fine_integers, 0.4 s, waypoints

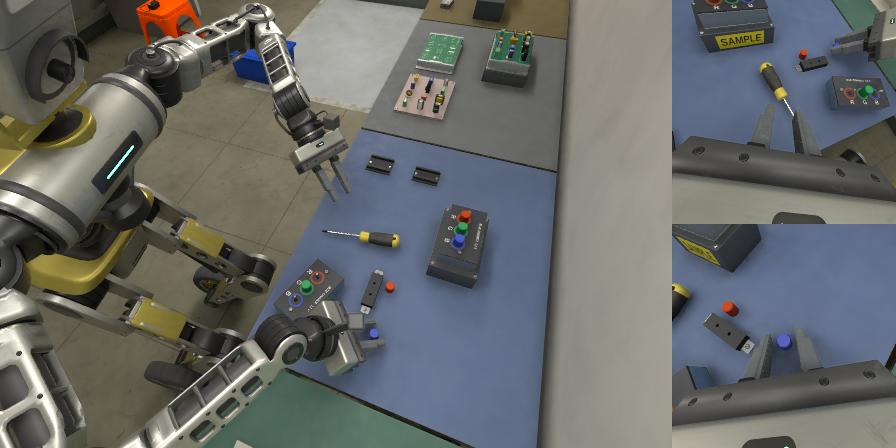R 548 -97 718, 61 41 -68, 56 -83 0, 31. L 431 162 797, 57 -47 -67, -64 -77 0, 25. Base. Camera 561 -324 1382, -17 56 -81, 97 23 -4
54826,-9733,71759,-25599,-7912,-11188,3060,43103,16222,79654,24848,-9032,11062,2479,0,0,0

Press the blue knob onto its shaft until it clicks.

54818,-9726,71810,-25600,-7912,-11189,860,43134,16219,79626,24849,-9031,11061,2479,-4,0,0
